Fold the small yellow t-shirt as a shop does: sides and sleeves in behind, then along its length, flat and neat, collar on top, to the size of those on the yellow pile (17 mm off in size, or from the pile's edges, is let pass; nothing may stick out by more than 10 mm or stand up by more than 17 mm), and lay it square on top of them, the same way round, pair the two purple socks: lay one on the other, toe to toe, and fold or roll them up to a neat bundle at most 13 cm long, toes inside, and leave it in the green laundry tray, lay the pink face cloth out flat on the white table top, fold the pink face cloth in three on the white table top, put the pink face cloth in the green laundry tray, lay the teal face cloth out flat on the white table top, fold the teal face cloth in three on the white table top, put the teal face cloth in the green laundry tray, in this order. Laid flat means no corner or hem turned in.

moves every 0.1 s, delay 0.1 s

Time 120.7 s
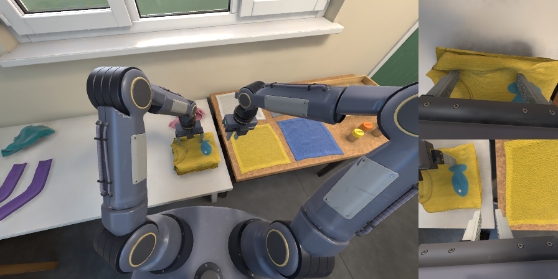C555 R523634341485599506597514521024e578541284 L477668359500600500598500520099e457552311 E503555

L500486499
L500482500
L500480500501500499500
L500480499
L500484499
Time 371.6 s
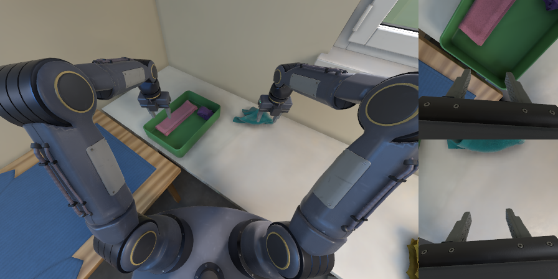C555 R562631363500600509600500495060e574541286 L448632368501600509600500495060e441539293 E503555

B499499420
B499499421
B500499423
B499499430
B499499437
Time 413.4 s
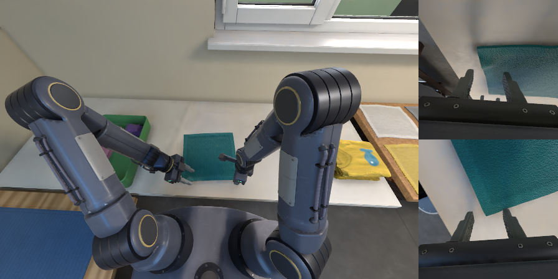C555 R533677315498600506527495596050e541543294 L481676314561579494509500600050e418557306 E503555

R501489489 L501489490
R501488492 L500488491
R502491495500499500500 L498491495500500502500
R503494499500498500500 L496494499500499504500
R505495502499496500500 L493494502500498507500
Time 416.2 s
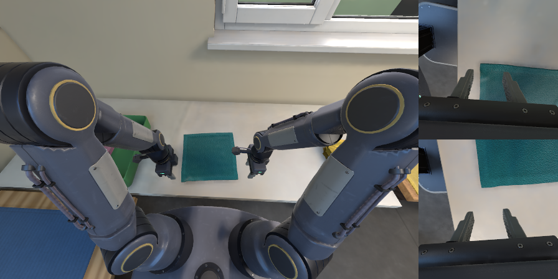C555 R544663318495600500499500600050e561536282 L462661316514599501496500600050e450533281 E503555

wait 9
R497501499 L502501499500500501500
R494502500 L504503499500500502500
R490504501501499499500 L506506499501500503500
R487506502501499498500 L508508500501500504500
R485509501502498498500 L509510499501500505500
R486511501502499498500 L510512500501500506500
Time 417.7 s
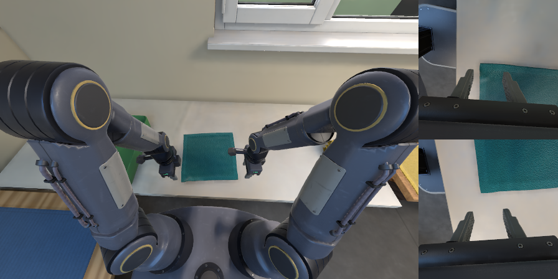C555 R540665318496600501498499600050e557537284 L465664316510600501495499600050e455534283 E503555

R487512501502499498500 L509514499502500506500
R488513501501499498500 L509515499502500505500
R490513500501499499500 L507514499501500503500
R491515500 L506515499501500502500
R493515500501500500500 L505515499
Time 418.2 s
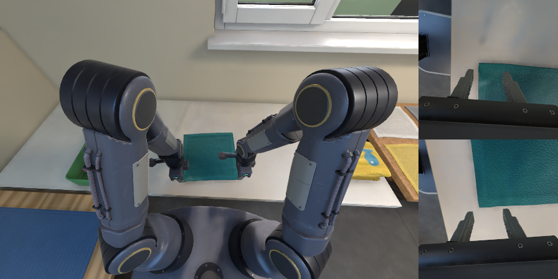C555 R534671319500600503496497600050e546540290 L469671316501600503496497600050e468538289 E503555

R495514499501500500500 L504514498
R497510499 L502510499
R498507499 L501507499
R499503500 L501503500
hold
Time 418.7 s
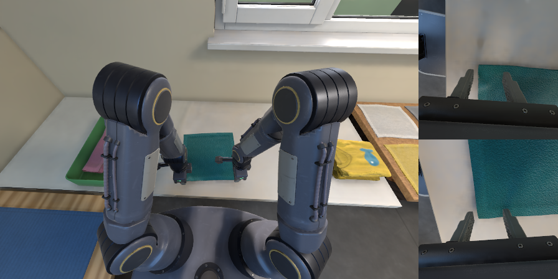C555 R531678319500600504496496600050e541544295 L471678316500600504496496600050e471543295 E503555

hold
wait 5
R500501499 L500500499
R500503499 L500502499
R500504499 L500504499
R500504499 L500505500
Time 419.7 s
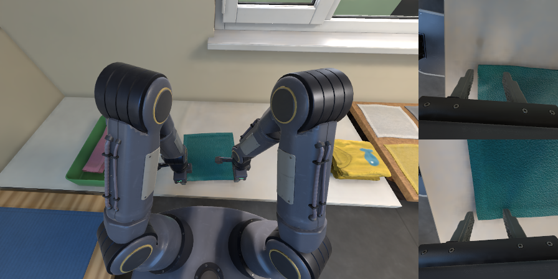C555 R531679319500600504496496600050e541545296 L471678316500600504496496600050e471543296 E503555

R500504499 L500504500
R500504499 L500504499
R499504499 L500504499
R499505499 L500505499
R500499499 L500499499
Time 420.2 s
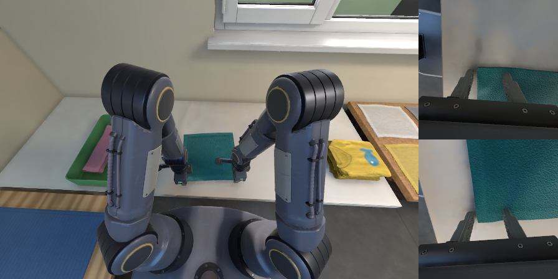C555 R531681319500600504496496600050e539547298 L471681316500600504496496600050e472545299 E503555

hold
hold
hold
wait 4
R500501499 L500501499
hold
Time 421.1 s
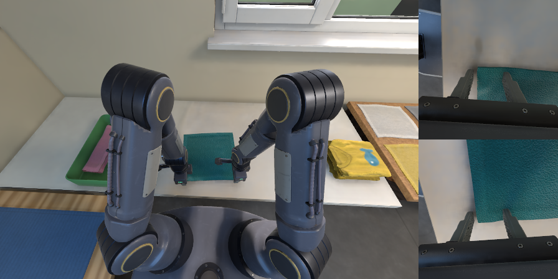C555 R531681319500600504496496600050e540546298 L471681316500600504496496600050e472545299 E503555

hold
hold
R500501500500500500494 L500501499500500500494
L500501500
R500501502500500500488 L499501502501500500488
R500501503 L499501503
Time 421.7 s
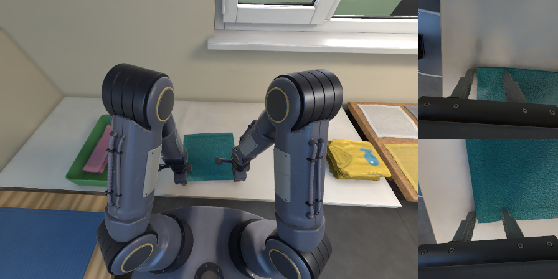C555 R531681320500600505496495600039e539547298 L471681316500600504496496600050e472545299 E503555

R500501503501500500494 L500501503501500501490
R500501503 L500501502501501501494
R500500502501500500495 L500501503501501500490
R500501503 L500501503
R500501503501500500494 L500501503500500500494
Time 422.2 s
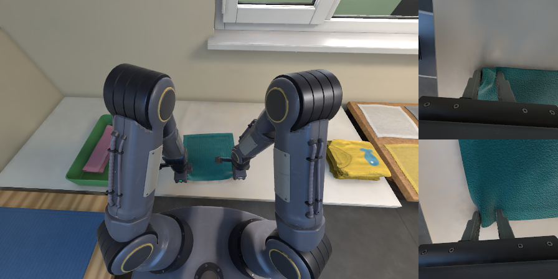C555 R531681322500600506496494600026e539547299 L471681318499600507496493600026e472546299 E503555

R500501503 L500501503501500500500
R500501503501500500494 L500500503501500500494
R500500504 L499501503
R500501503500500500493 L499501503500500500492
R500501504500500500493 L500501503500500500492
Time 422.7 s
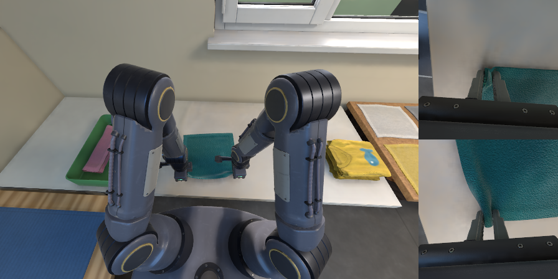C555 R531681323500600508496492600011e539547299 L471681320500600508496492600013e472546300 E503555

R499500503500500500495 L500501503500500500494
R500501502500500500495 L500501502500500500495
R500501501500500500495 L500501502500500500495
L500501500500500500495
hold
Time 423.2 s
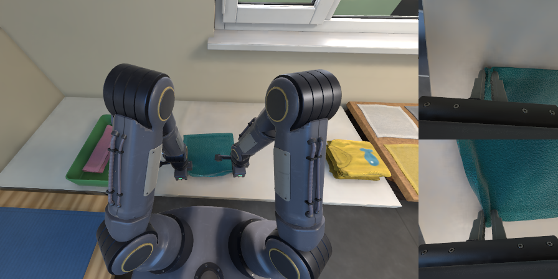C555 R531681325500600507496493600010e540547299 L471681322500600508496492600008e472546300 E503555

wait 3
R500499500 L499499500
R500497501499500500500 L499497501499500500500
R500494502498500500500 L499494502497500500500
R501491504497500500500 L499491503496500500500
R501489505497500499500 L500489504496500500500
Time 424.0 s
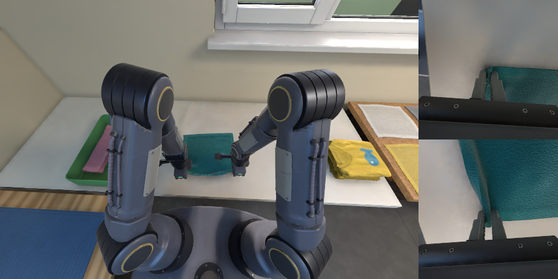C555 R531680325500600506495494600010e541547299 L471680322500600506496494600008e471545299 E503555

R500489505496500499500 L500489505496500500500
R500490506494500500500 L499490506494500500500
R500490507492500500500 L499490507492500500500
R500490508491500500500 L499491508491500500500
R500490508491500500500 L499491508491500500500
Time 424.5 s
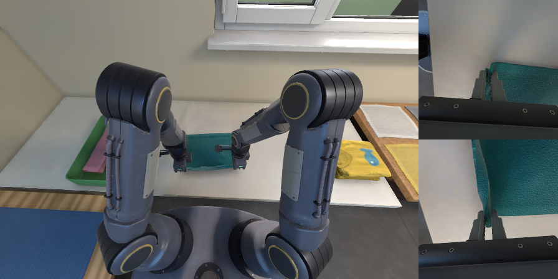C555 R531674328500600496495504600010e547546299 L470674325500600496496504600008e471544297 E503555

R500492509491500499500 L500492509491500500500
R499493509491500499500 L500493509491500500500
R499495509491500499500 L499495509490500500500
R499497509491501500500 L499497509490500499500
R500499509490500500500 L500499508490500499500
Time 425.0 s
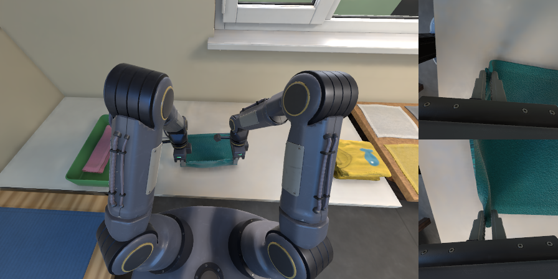C555 R531670333502598480496521598010e549550303 L470671330500598479496521598007e471547301 E503555

R499501508491500500500 L500500508491500499500
R500502507491500499500 L500501508491500500500
R500502508491500499500 L499502508491500500500
R500502508491500500500 L500502508491500499500
R499502508491500500500 L500503508491500499500
